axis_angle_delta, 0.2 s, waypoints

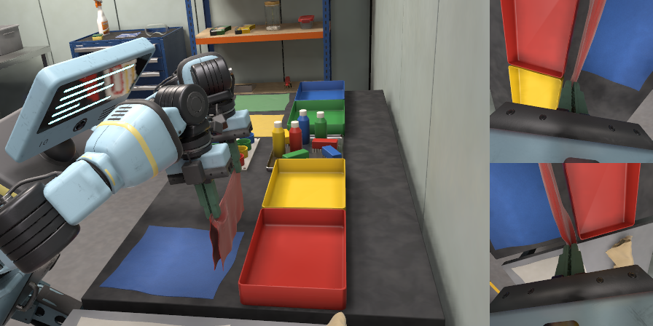R 541 -168 182, 15 -1 -99, 99 -6 16, 3. L 554 36 180, 15 0 -99, -99 6 -15, 3. Base. Camera 732 -951 618, -14 91 -39, 99 12 -8

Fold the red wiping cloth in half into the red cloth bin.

right position: 5.1 -0.4 0.0; rotation: -0.15 -0.99 0.00 3.5; gripper: 0.5
left position: 5.1 -0.4 0.0; rotation: -0.01 -1.00 0.00 3.5; gripper: 0.6
base: 0.0 0.0 0.0
